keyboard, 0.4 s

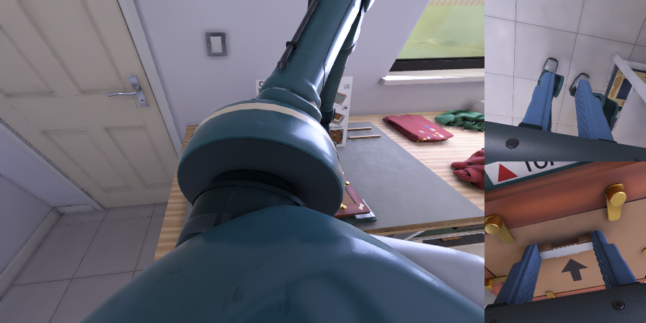R 251 441 382, 3 94 -35, 100 0 9, 53. L -392 405 -201, 0 100 -1, -6 1 100, 23. Base. Head -79 45. Camera 1325, 0 70 71, 100 0 0

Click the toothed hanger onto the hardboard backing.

R> f12 x10
